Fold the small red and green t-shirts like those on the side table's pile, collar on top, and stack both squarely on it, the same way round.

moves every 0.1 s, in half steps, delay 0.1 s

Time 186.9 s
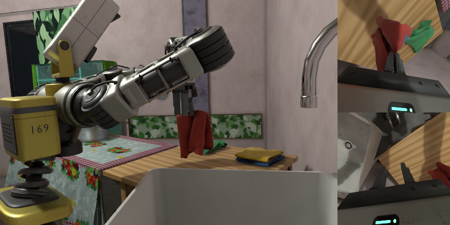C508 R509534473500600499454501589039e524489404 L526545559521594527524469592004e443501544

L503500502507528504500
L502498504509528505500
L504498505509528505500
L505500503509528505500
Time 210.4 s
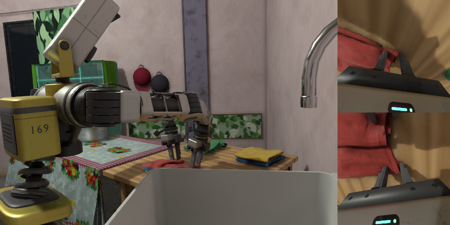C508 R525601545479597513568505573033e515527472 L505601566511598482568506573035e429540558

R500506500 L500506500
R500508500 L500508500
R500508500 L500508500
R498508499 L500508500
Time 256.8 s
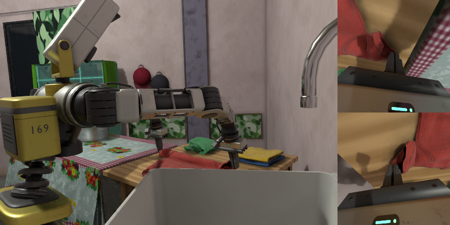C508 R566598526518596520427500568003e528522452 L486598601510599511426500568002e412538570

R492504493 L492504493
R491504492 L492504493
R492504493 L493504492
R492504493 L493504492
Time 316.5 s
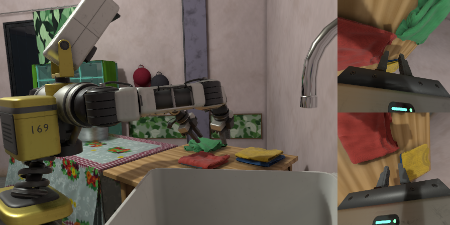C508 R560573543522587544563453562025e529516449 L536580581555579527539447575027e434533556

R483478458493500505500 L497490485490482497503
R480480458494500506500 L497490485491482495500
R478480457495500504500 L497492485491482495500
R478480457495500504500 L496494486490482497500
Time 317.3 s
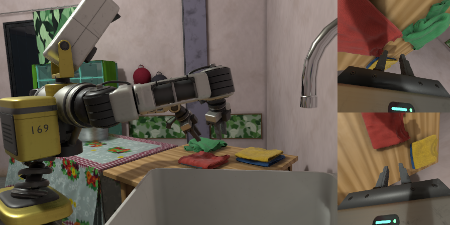C508 R551564524518591537566461565028e532508433 L534576575552579532512456589033e434533557

R476482458495500504500 L500500484491480495500
R476482458495500504500 L500502484489478496500e507498492
R475482460495500504503 L500502484489478496503e507496492
R475484460494500503500 L500500484490478494500
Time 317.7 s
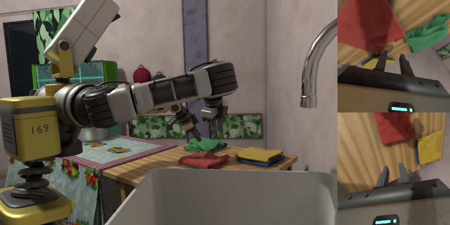C508 R546560515515593533567466566028e532505425 L534576571550580534497463593033e435533555

R473484459493502505500 L501500482490478494500
R473484459494502506500 L504500481489478496500
R473484459495500504500 L504500481489478496500
R471486458495500504500 L504500481490478494500
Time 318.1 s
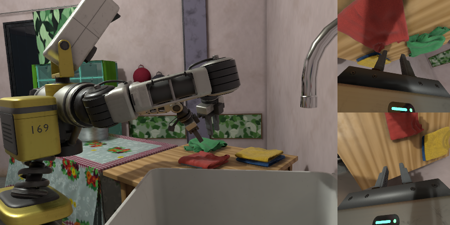C508 R540556506512595529568470567031e532504418 L535576567547581535480471594036e437533553

R471484458494500503500 L504500481490478494503
R471486458494500503500 L505500480489478496500
R470486460495500504500 L505502480489478496500
R468488459495500504500 L507502481491478495500
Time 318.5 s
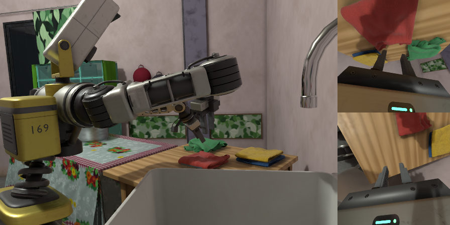C508 R534553497510596526569475568031e531503411 L536576563544582536463480591039e439534550

R467488460495500504500 L508502479491478495500
R467490460495500504500e491492472 L508500479490478494500
R466490459494500503503 L508500479489478496504
R465490461493500505500 L508500479489478496500
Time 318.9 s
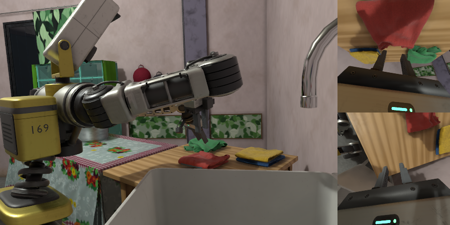C508 R527550488507597523570479569031e529503404 L537576559541583537447488584039e443534546

R465492461494500506500 L509500477490478494500
R463492460495502504500 L510500478490478494500
R465492461495500504503 L509500480491480495500
R479496476496500502500 L505500487495488497500
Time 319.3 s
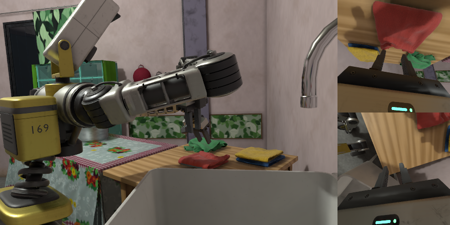C508 R519548479504598519571484569034e527503398 L539576554538585537434497575043e446534540

hold
hold
L500500500500500500500
L500500500
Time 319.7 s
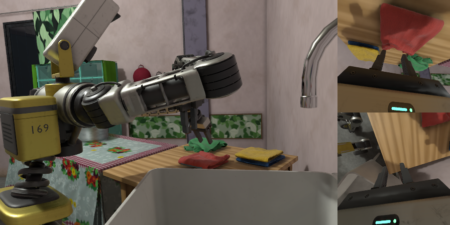C508 R516548476503598517571486569034e527503397 L540576552537585537430500571043e447533538

hold
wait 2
Re505518503
Re509532508
R500500500e509534508
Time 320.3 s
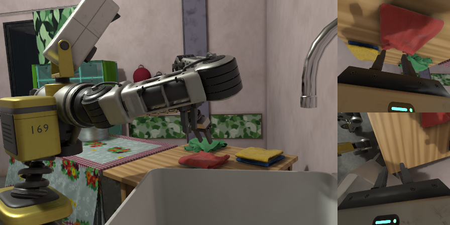C508 R516548476503598517571486569034e527504397 L539576552537585537430500571043e447533538

Re508532509
Re508534514
Re507534511
Re506534513
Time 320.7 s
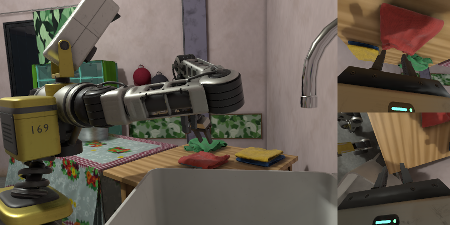C508 R516547477503598517571486569034e529512399 L540576552537585537430500571043e447533538

Re506536513
Re505536515 Le501502498
Re504538516 Le499494502
Re503538518
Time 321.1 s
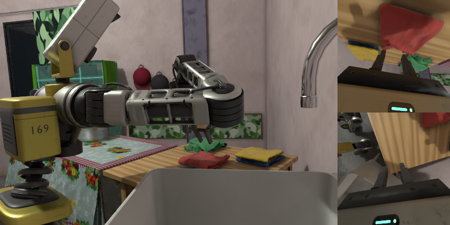C508 R516547477503598517571486569034e530520402 L540576552537585537430500571043e447534538

Re503546523
Re502548524
hold
hold
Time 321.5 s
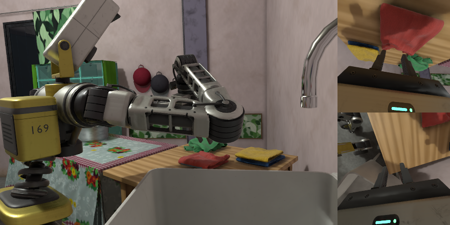C508 R516548476503598517571486569034e531529406 L540576552537585537430500571043e447533538

Re500506504
hold
hold
hold
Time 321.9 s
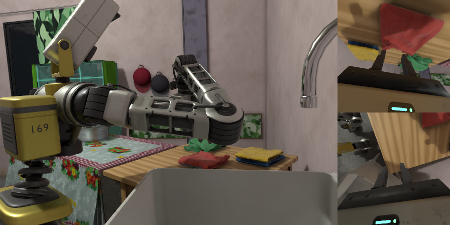C508 R516548476503598517571486569034e531531408 L540576552537585537430500571043e447533538

L499500502
B500500499
B500500498
R499500497 L499500502500498500500 B500500497
R500500496 L498500503 B500500497
R502500497500502500500 L495500504 B500500496
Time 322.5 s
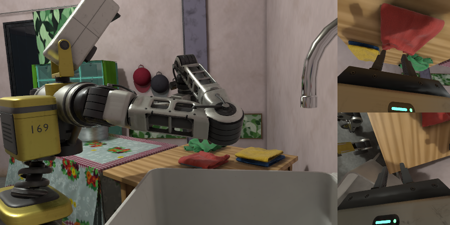C508 R516547476504598517571486569034e531531407 L540576552537585537430500571043e447533538

R501500498 L494500506 B500500495
R499500497 L493500508500498500500 B500500494
R500500496 L493500508 B500500493
L492500509500498500500 B500500492
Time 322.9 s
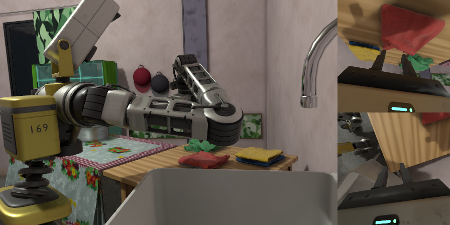C508 R517547474504598517573486567034e530530404 L540576552538585537430500571043e448533539

R501500498 L490500513500496500500 B500500491
R501500498500502500500 L489500515 B500500491
R500500496 L489500515500496500500 B500500490
L488500516 B500500489
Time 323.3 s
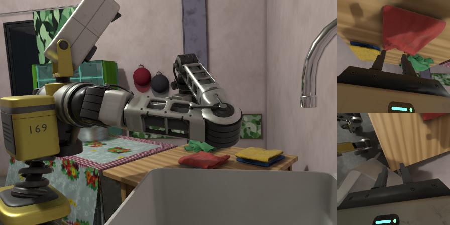C508 R517547470504598517575486565034e528530401 L541576551538585537430500572043e449534541

L487500518500496500500 B500500489
R501502498 L486500520500496500500 B500500488
L483500522500494500500 B500500487
R500500496 L484500521 B500500486
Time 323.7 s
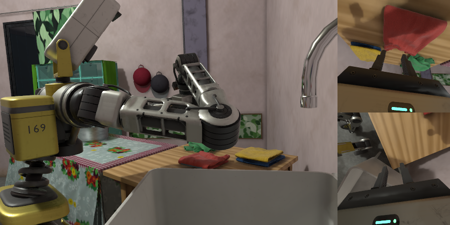C508 R518548466505598517577486562034e526530396 L541576550538585537431500572043e449535543

R499500497500502500500 L483500522500496500500 B500500486
R501500498 L482500524500494500500 B500500485
R501500498 L480500527500494500500 B500500484
L480502527500494500500 B500500484
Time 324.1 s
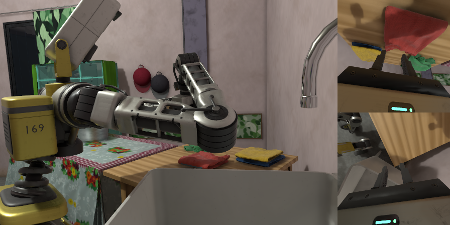C508 R518548461506598516580485558034e523530390 L542576550538585536431500572043e450536546

R499500497 L480500527500494500500 B500500483
L479500529500492500500 B500500482
R499500497 L478500531500492500500e483498525 B500500482
L475500532499494502500e481496528 B500500482
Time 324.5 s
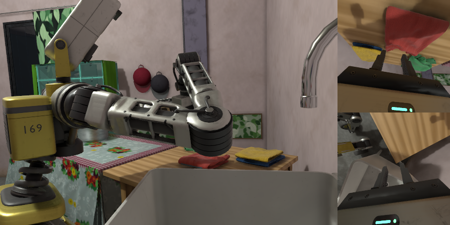C508 R518548455507598516583485554034e519530384 L542576549539585536431500573043e452537548

R501500498500502500500 L474500533500494500500 B500500481
R502498497 L477500533500492500500 B500500480
L476500534500492500500 B500500479
R499500497 L473500535500492500500 B500500479
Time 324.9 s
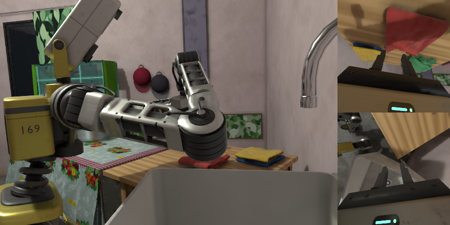C508 R518548448508598516587485548034e515530378 L542576549539585536432500573043e453537552

L472500537500492500500 B500500479
L472500537500492500500 B500500478
L471500539500490500500 B500500478
R499500497 L470500540500490500500 B500500478
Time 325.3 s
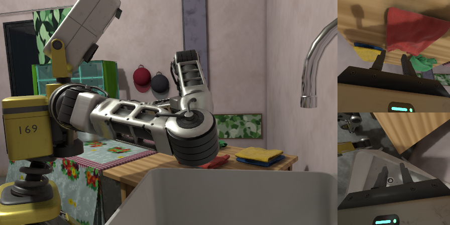C508 R517548441509598515589485542034e509530371 L543576548539585536432500573043e455538555

L470500540500492500500 B500500477
L470502540499492502500 B500500476
R500500500500502500500 L470502540499490502500e475498527 B500500476
L469500542500490500500e473496531 B500500476
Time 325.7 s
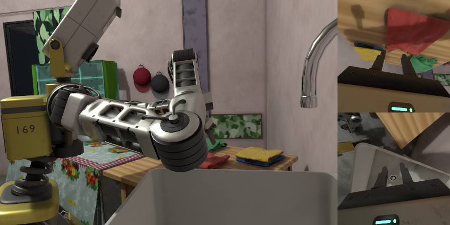C508 R516547433510598515592485536034e503530364 L543576548539585535432500573043e456539558

L468498544500490500500 B500500476
L468500544500490500500 B500500476
R501500498 L468500544500490500500 B500500476
R499500497 L465500545500490500500 B500500475
